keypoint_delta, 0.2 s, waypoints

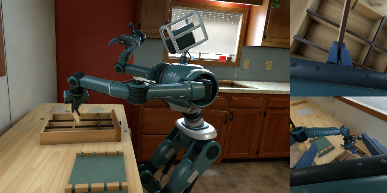R -136 -9 1151, -46 33 -83, -89 -24 39, 110. L -348 328 1047, -25 85 47, 88 0 47, 7. Base. Camera 1250, 1 22 98, 100 -6 0

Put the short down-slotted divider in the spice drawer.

R500500500500500500500500500 L482507521516500500525499513 B500500500
